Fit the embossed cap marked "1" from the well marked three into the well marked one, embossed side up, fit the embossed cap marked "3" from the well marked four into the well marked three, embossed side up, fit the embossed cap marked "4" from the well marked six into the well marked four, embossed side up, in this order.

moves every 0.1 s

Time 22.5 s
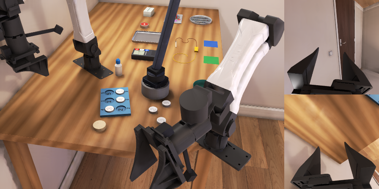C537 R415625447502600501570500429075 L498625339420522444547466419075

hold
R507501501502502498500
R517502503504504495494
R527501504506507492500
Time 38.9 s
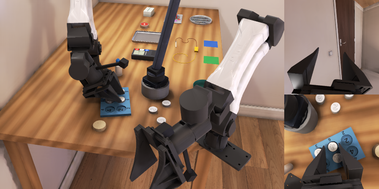C537 R484646441548587489485496401042 L498625339420522444547466419075

R502504501501500499500
R502505503
R502504503
hold
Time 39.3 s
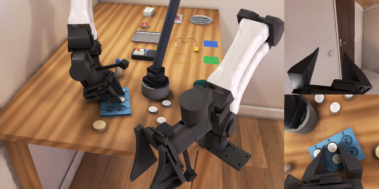C537 R484647441548587489484496401042 L498625339420522444547466419075

R501502502501500499484
hold
hold
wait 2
R502502502501499499496
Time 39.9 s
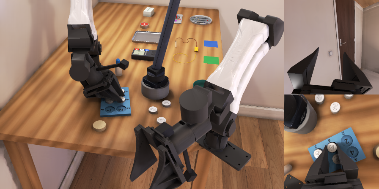C537 R484647441548587489484496401029 L498625339420522444547466419075

hold
hold
hold
R499493499499500500500
R498485497498500500500
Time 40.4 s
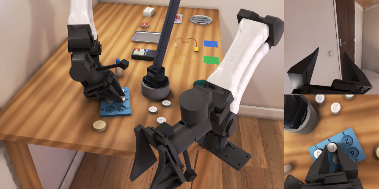C537 R484647441549587489484496401029 L498625339420522444547466419075

R496481492
R492483485499500500500
R487489478
R484496473
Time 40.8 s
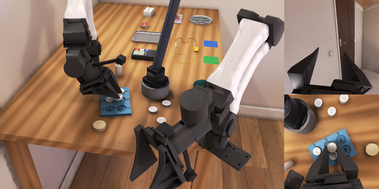C537 R482642438548587488484495401029 L498625339420522444547466419075

R484501474
R487504479
R492508488
R496512495
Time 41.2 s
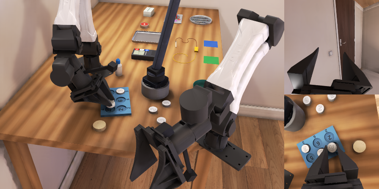C537 R476643429548587488484495401029 L498625339420522444547466419075

R499509498
R500505500501500499500
hold
hold
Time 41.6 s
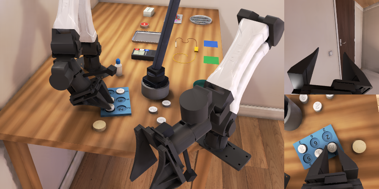C537 R475645428548587488484495401029 L498625339420522444547466419075

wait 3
R500502501501499500500
hold
R500505501501499501500
R500507502
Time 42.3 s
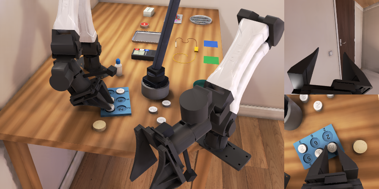C537 R475646428548587489485496401029 L498625339420522444547466419075

R500508502
R500508502
hold
hold
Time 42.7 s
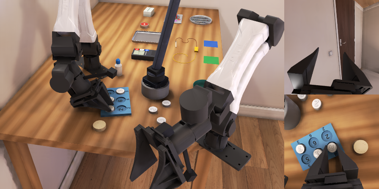C537 R475647428547587489485495401029 L498625339420522444547466419075

hold
R500504503501500500513
hold
hold
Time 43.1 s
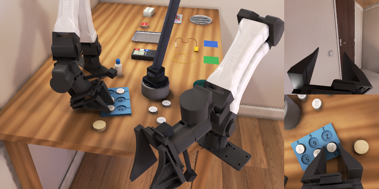C537 R475648428547587489485495401042 L498625339420522444547466419075

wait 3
R500493500500500500500
R499483498499500499508
R495473500
R489468502497500500513
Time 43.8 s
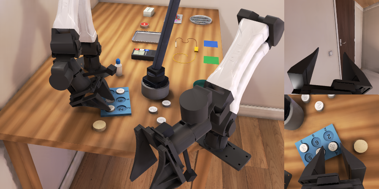C537 R475644429548587490485497401050 L498625339420522444547466419075

R481464506
R477463509498500500512
R476466510499500501500
R478471509
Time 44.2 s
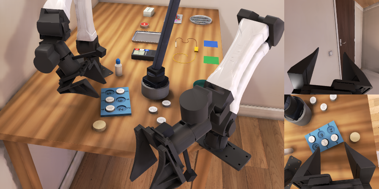C537 R467633432547588489485496401075 L498625339420522444547466419075

R483479507498500501500
R488485505
R493491502
hold
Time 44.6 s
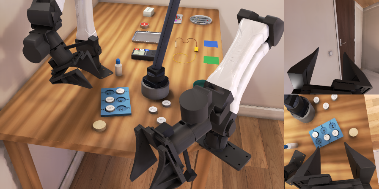C537 R462626435547588489485495401075 L498625339420522444547466419075

hold
hold
hold
hold
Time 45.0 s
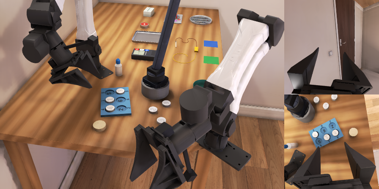C537 R462626435547588489485495401075 L498625339420522444547466419075

hold
hold
hold
hold
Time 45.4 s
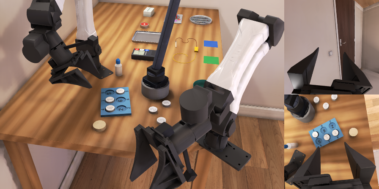C537 R462626435547588489485495401075 L498625339420522444547466419075

done
